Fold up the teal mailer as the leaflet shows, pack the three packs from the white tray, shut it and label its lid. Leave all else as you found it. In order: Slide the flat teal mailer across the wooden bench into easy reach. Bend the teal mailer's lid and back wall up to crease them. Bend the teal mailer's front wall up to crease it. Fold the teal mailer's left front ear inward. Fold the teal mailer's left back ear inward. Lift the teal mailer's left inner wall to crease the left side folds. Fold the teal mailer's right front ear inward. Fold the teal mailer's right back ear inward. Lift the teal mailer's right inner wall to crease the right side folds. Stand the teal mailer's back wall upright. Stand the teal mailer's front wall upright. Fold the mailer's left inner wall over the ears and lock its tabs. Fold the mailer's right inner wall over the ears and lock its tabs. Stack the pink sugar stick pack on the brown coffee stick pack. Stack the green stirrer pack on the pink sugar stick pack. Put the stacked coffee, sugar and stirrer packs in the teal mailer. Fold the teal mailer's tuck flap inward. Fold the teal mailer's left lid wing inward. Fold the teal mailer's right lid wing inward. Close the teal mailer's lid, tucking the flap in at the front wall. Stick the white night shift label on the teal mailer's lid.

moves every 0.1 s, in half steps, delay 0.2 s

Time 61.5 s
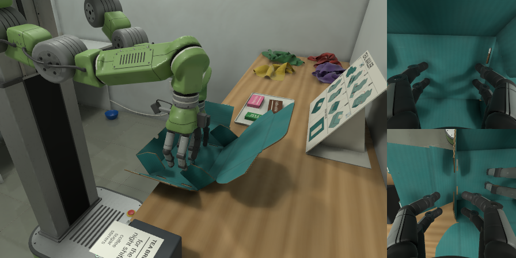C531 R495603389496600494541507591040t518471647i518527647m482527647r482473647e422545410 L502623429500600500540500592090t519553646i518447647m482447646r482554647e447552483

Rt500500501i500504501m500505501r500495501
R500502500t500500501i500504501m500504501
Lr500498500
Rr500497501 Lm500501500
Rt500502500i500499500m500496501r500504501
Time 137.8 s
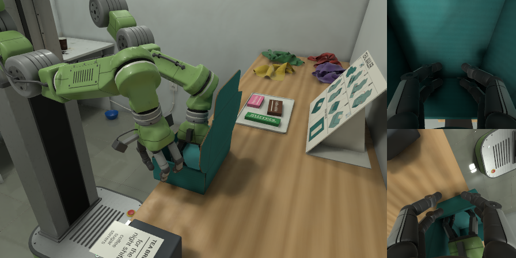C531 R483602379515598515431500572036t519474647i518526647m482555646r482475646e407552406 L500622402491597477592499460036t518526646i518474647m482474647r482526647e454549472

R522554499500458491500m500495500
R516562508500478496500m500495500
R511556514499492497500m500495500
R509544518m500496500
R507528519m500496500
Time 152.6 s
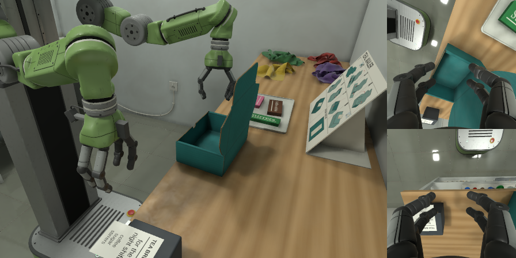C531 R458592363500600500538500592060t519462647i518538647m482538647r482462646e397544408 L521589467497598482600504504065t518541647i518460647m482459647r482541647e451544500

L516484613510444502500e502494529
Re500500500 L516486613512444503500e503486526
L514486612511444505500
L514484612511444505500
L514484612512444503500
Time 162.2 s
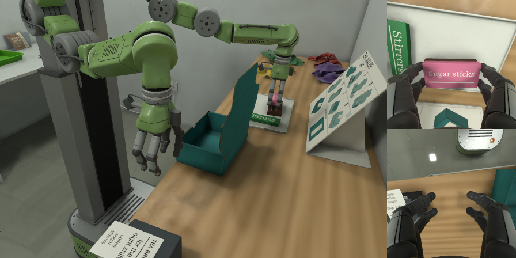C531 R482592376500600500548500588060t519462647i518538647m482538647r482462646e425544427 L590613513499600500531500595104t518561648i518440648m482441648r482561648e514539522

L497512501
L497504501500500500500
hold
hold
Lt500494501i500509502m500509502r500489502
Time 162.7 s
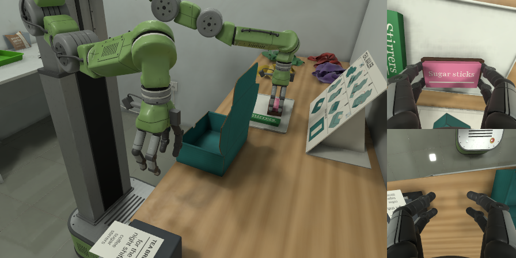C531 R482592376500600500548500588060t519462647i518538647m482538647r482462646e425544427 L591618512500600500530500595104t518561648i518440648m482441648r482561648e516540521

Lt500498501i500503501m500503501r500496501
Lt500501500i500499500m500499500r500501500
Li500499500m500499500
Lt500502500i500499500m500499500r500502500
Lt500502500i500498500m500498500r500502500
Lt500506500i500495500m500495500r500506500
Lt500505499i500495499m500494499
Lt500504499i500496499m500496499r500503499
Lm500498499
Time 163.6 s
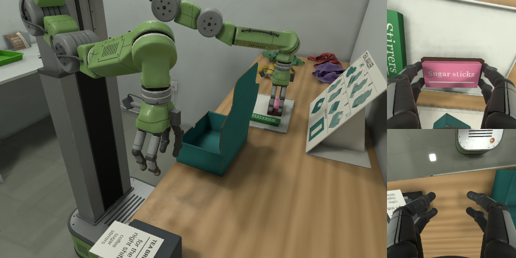C531 R482592376500600500548500588060t519462647i518538647m482538647r482462646e425544427 L591618512500600500530500595116t518567648i518434648m482435648r482567648e516540521

Lr500500499
Li500499500m500499500
L497496501m500499500r500501500
L497482501r500501500
L498464499
L498444499
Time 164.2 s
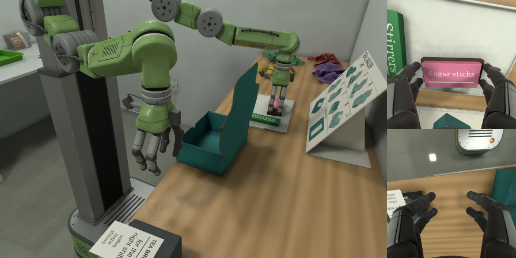C531 R482592376500600500548500588060t519462647i518538647m482538647r482462646e425544427 L591618512500600500530500595122t518569647i518431647m482431647r482568647e516540521

L496436500
L496456500
L497484501
hold
hold
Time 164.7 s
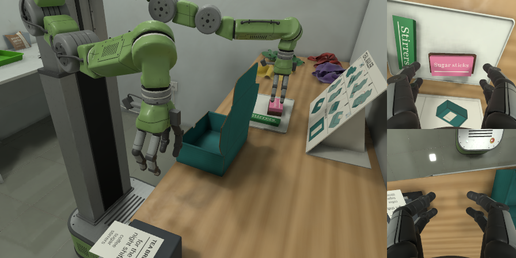C531 R482592376500600500548500588060t519462647i518538647m482538647r482462646e425544427 L591606512500600500530500595122t518569647i518431647m482431647r482569647e514537521

hold
L482492478500504500500t500497500i500502500m500502500r500498500
L462486454500508500500t500491500i500508500m500508500r500492500
L446484435500512500500t500488500i500511500m500511500r500489500
L439482423500514500500t500490500i500511500m500511500r500489500
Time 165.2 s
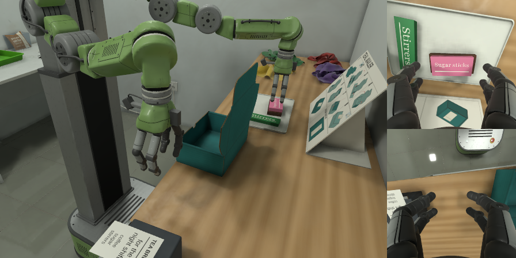C531 R482592376500600500548500588060t519462647i518538647m482538647r482462646e425544427 L589606509500600500532500595119t518567647i518432647m482432647r482568647e511537519

L439484423500514500500t500494500i500511500m500510500r500489500e457514473
L443486429500512500500t500496500i500511500m500511500r500489500e463514476
L453488440499510502500t500496500i500511500m500511500r500489500
L464490454499508502500t500494500i500511500m500511500r500489500
L479494475t500492500i500511500m500511500r500489500
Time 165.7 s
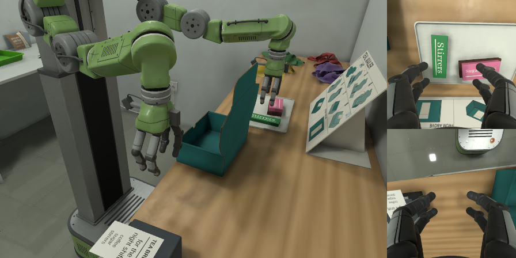C531 R481592376500600500548500588060t519462647i518538647m482538647r482462646e425544427 L576602492501600500542500591090t518555647i518448647m482447647r482552647e501541514

L491496491t500492500i500504500m500504500r500496500
Lt500491500i500505500m500505500r500495500
Lt500492500m500504500
Lt500501499i500505499m500505499r500495499
L497498501500502500500t500497499i500510498m500510498r500490498
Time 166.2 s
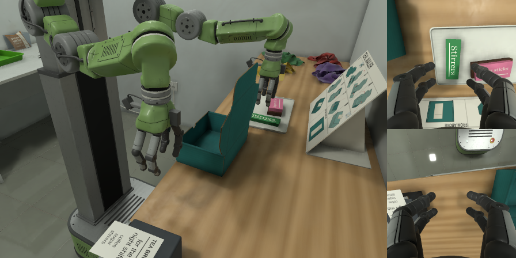C531 R482592376500600500548500588060t519462647i518538647m482538647r482462646e425544427 L571601485500600500545500589066t518542647i518460647m482460647r482540647e498541512

Lt500499500i500501500m500501500r500499500
Lt500494500i500504500m500504500r500496500
Lt500497501i500496501m500496501r500504501
L499500502t500498500
L499504502
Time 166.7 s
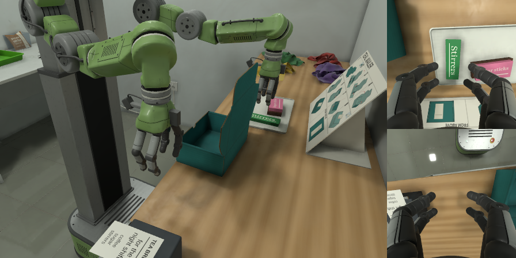C531 R482592376500600500548500588060t519462647i518538647m482538647r482462646e425544427 L571601485500600500546500589055t518538646i518467646m482467646r482534646e498541512

L498528504
L498554504
L496564503
L499560502
L499552502
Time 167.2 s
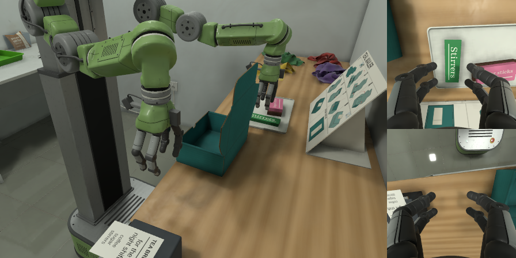C531 R481592376500600500548500588060t519462647i518538647m482538647r482462646e425544427 L571607486500600500546500589057t518537646i518464647m482464647r482536647e498543513

L496544503
L497534501
L497526501
hold
L497504501
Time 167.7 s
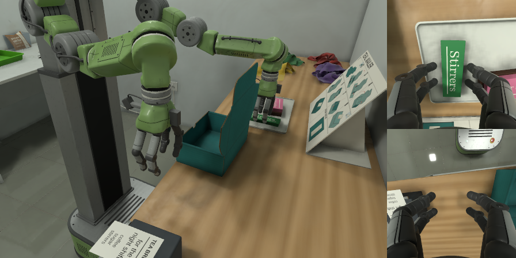C531 R482592376500600500548500588060t519462647i518538647m482538647r482462646e425544427 L571621486500600500546500589057t518537646i518464647m482464647r482536647e499547512

hold
hold
Lt500497500i500503500m500503500r500497500
Lt500492500i500508500m500509500r500492500
Lt500498500i500502500m500502500r500498500
Lt500495500i500508499m500507499r500492499
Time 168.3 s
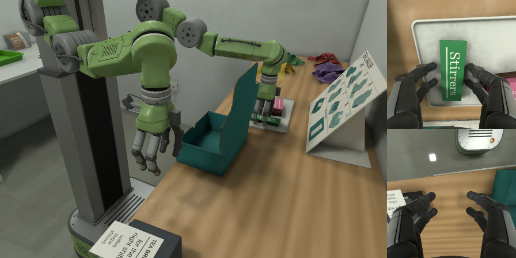C531 R482592376500600500548500588060t519462647i518538647m482538647r482462646e425544427 L571622486500600500546500589056t518536646i518464647m482464647r482536647e499548512

Lt500498500i500503500m500503500r500498500
Lt500495500i500505500m500505500r500495500
Lt500495500i500499500m500500501r500500501
Lt500497499i500505499m500505499r500494499
Lt500494498i500512497m500512497r500489497
Lt500491497i500518495m500517495r500484495
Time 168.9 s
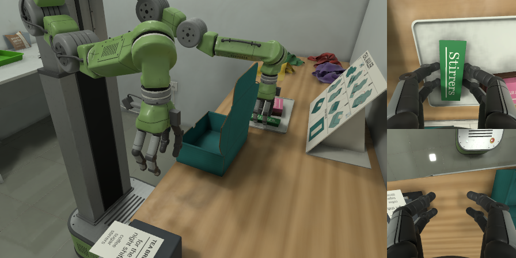C531 R482592376500600500548500588060t519462647i518538647m482538647r482462646e425544427 L571622486500600500546500589042t518529647i518471647m482471647r482530647e499548512

Li500516496
Lr500486496
Lt500491498i500514496m500514496
hold
L499494502
L499480502
L498462499
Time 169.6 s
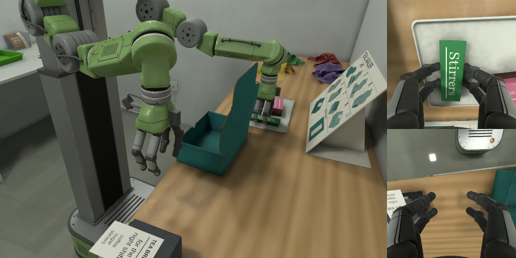C531 R482592376500600500548500588060t519462647i518538647m482538647r482462646e425544427 L571622486500600500546500589039t518528646i518473646m482473646r482528646e499548512

L497444501500498500500
L500434504500492500500
L509452513500476500500
L516474523500460500500
L519492526499450502500
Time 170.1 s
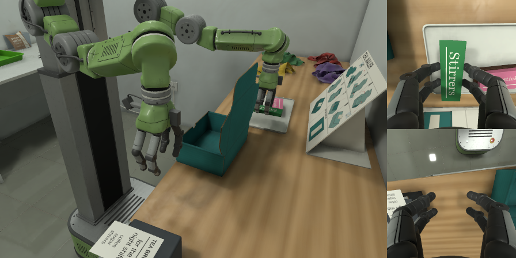C531 R482592376500600500548500588060t519462647i518538647m482538647r482462646e425544427 L571610486501600500542500591039t518528646i518473646m482473646r482528646e498545513

L520496527500448500500
L520498529500448500500
L520496529500448500500
L519496526500448500500
L519498526500448500500
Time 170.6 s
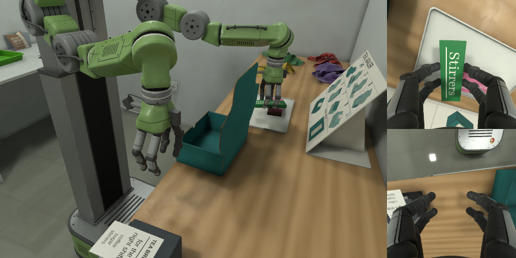C531 R482592376500600500548500588060t519462647i518538647m482538647r482462646e425544427 L576609493500600499498501600039t518528646i518473646m482473646r482528646e502541515

L520498527501448498500
L520498529501450498500
L518498528500450500500
L518496528500448500500
L519496526500448500500
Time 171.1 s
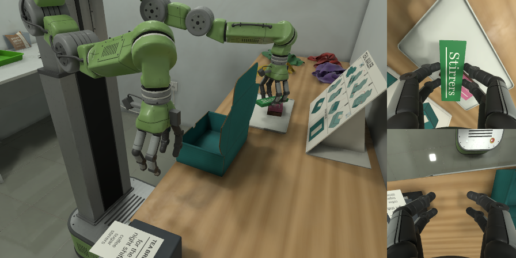C531 R482592376500600500548500588060t519462647i518538647m482538647r482462646e425544427 L582609500500600500452500588039t518528646i518473646m482473646r482528646e506538517

L519496526500448500500
L519498526500450500500
L519498526501450498500
L517496526501454498500
L514498522500460500500
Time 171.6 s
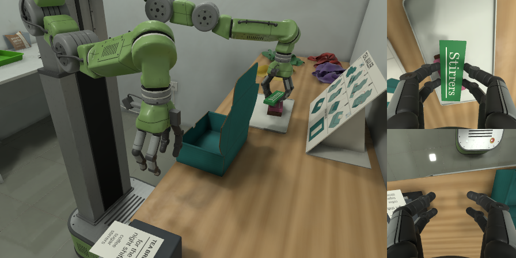C531 R482592376500600500548500588060t519462647i518538647m482538647r482462646e425544427 L588608507500600499417500556039t518528646i518473646m482473646r482528646e511534519

L508514515500470500500
L506526511500480500500
L500530504
L500522500501498498500
L496514498
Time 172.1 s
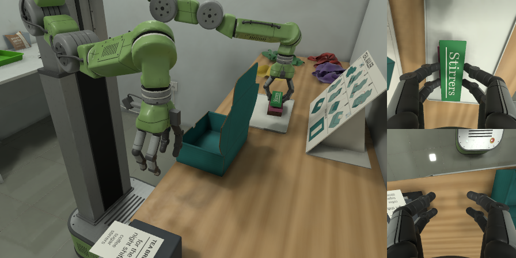C531 R482592376500600500548500588060t519462647i518538647m482538647r482462646e425544427 L591612512499600499405500530039t518528646i518473646m482473646r482528646e516533521

L498502499
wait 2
Lt500495499i500507499m500507499r500493499
Lt500499500i500501500m500501500r500499500
Lt500501500i500499500m500499500r500501500
Lt500502500i500499500m500498500r500501500
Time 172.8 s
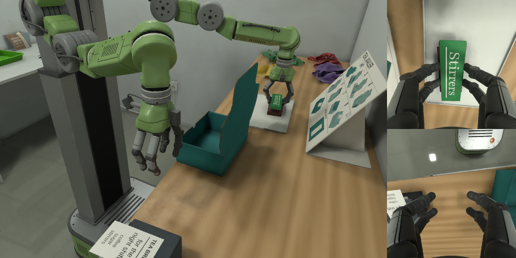C531 R482592376500600500548500588060t519462647i518538647m482538647r482462646e425544427 L591615512500600500405500530039t518528646i518473646m482473646r482528646e516534521

Lt500502500i500498500m500498500r500502500
Lt500503500i500498500m500498500r500502500
Lt500508500i500490500m500491500r500509500
L497498501t500513500i500486500m500487500r500513500
Lt500510500m500488500
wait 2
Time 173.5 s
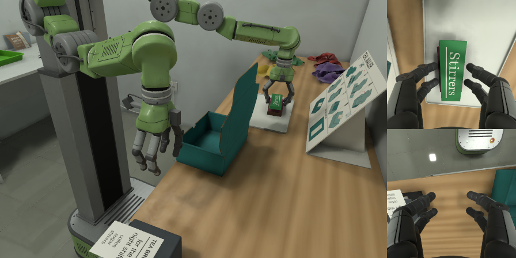C531 R482592376500600500548500588060t519462647i518538647m482538647r482462646e425544427 L591615512500600500405500530064t518541647i518461647m482461647r482540647e516534521

hold
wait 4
L497504501
L497514501
L498520499
L498520499
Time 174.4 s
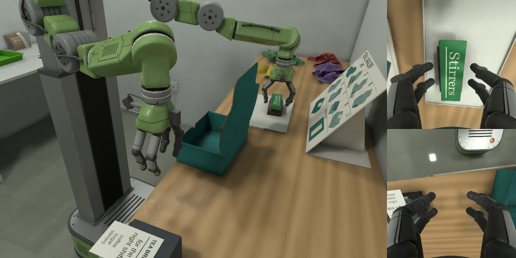C531 R482592376500600500548500588060t519462647i518538647m482538647r482462646e425544427 L591616512500600500405500531071t518543646i518456646m482456647r482544647e516534521

L497522501
L497522501
L497516501
hold
L498500499
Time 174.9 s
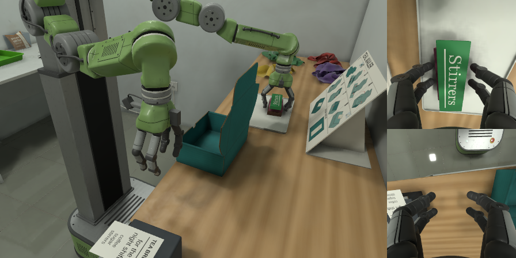C531 R482592376500600500548500588060t519462647i518538647m482538647r482462646e425544427 L591621512500600500405500530071t518543646i518456646m482456647r482544647e517535521

hold
hold
L497498501t500494500i500506500m500506500r500494500
Lt500489500i500511500m500511500r500489500
Lt500497500i500505500m500505500r500495500
Lt500493499i500511499m500511499r500489499
